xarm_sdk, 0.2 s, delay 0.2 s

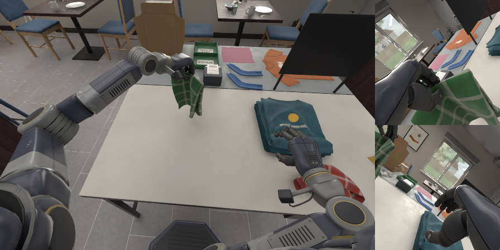R 398 -273 1023, 64 6 -77, 76 8 64, 52, tips 15 13 124, 21 80 125, 4 81 125, -13 81 122, -28 83 110. L 672 53 1076, 32 -23 -92, -72 57 -40, 0, tips 16 -46 120, 21 -61 124, 4 -61 124, -13 -58 122, -28 -61 109. Base. Head 5 52. Camera 108 7 1473, 61 5 -79, 9 -100 0
right.set_servo_cartesian([398.4, -272.7, 1022.9, 139.9, 0.0, 95.7])
right.set_gripper_position(460)
right.move_thumb(14.9, 13.4, 124.4)
right.move_index(20.8, 80.0, 125.4)
right.move_middle(3.7, 80.6, 125.5)
right.move_ring(-12.8, 81.3, 121.7)
right.move_little(-27.8, 82.8, 109.5)
left.set_servo_cartesian([672.3, 52.7, 1076.4, -156.7, 1.3, -127.8])
left.set_gripper_position(1)
left.move_thumb(16.0, -45.7, 120.2)
left.move_index(20.6, -60.8, 124.3)
left.move_middle(3.8, -60.9, 123.7)
left.move_ring(-12.7, -58.0, 122.0)
left.move_little(-27.9, -60.8, 109.5)
base.move(0.0, 0.0, 0.0)
head.move(5.0, 51.9)

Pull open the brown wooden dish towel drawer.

right.set_servo_cartesian([398.3, -272.7, 1022.9, 139.9, 0.0, 95.7])
right.move_thumb(15.0, 13.2, 124.4)
right.move_index(20.8, 79.8, 125.4)
right.move_middle(3.6, 80.7, 125.5)
right.move_ring(-12.8, 81.9, 121.7)
right.move_little(-27.9, 82.8, 109.5)
left.set_servo_cartesian([701.0, 104.0, 1102.0, -151.0, 0.7, -116.8])
left.set_gripper_position(0)
left.move_thumb(17.6, -54.2, 116.5)
left.move_index(21.0, -53.1, 122.1)
left.move_middle(3.9, -59.1, 123.0)
left.move_ring(-12.7, -58.7, 122.0)
left.move_little(-28.0, -59.8, 109.5)
base.move(0.0, -0.2, 0.0)
